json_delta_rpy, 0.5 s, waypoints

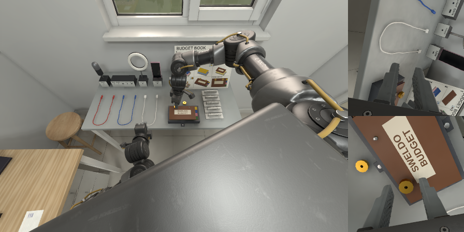R 508 -263 94, 0 0 -100, -71 71 0, 38. L 438 -24 130, 75 -31 -58, 55 -19 82, 21. Base. Camera 110 -31 728, 45 -23 -86, -46 -89 0

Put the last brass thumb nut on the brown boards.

{"right": {"position": {"x": 30.7, "y": -49.6, "z": -10.0}, "rotation": {"roll": 0.3, "pitch": 0.2, "yaw": 57.4}}, "left": {"position": {"x": 0.3, "y": -0.8, "z": 0.2}}}
